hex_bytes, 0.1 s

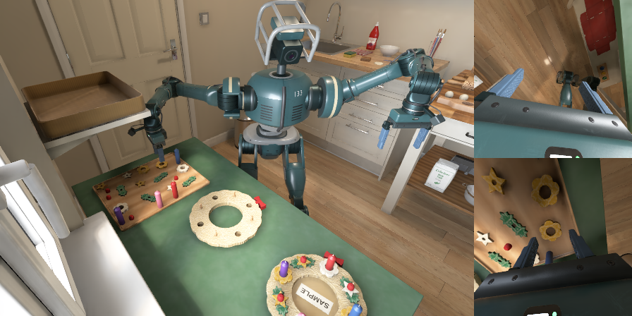R -344 645 932, 0 100 0, -53 0 85, 62. L 536 469 732, 0 100 0, -100 0 -1, 110. Base. Camera 705, 0 58 82, 100 1 0

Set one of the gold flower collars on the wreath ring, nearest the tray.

7FE7E286580080080070A800800800800800800000800800800
